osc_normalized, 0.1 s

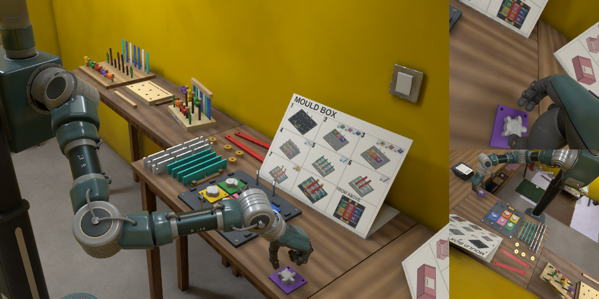R 232 -688 56, 0 1 -100, 84 -54 0, 43, tips 15 18 124, 23 75 125, 7 76 125, -10 40 66, -22 39 59. Base. Camera -521 -1031 833, 71 50 -50, 59 -81 2

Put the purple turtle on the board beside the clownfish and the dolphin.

[-0.004, -0.005, -0.013, -0.001, 0.000, -0.005, 0.11, 0.000, 0.000, 0.000, 0.000, 0.000, 0.000, 0.000, 0.000, 0.000, 0.000, 0.000, 0.000, 0.000, 0.000, 0.000, 0.000, 0.000, 0.000]
